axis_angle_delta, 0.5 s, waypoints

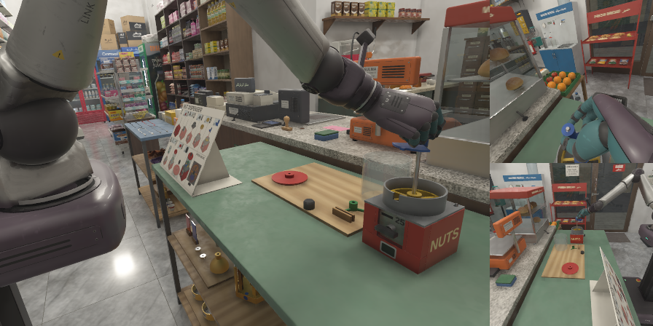R 675 -210 251, 73 14 -67, 19 -98 0, 8, tips 15 31 124, 15 62 125, 7 45 63, -10 43 56, -22 42 51. Base. Camera 128 -511 391, 45 84 -31, 87 -50 -7

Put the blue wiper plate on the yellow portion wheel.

position: 0.0 0.0 -5.3; gripper: 0.0; thumb: 0.1 2.1 -0.7; index: 0.3 -1.8 -0.7; middle: 0.0 0.0 0.0; ring: 0.0 -0.1 0.0; little: 0.0 0.0 0.0
base: 0.0 0.0 0.0
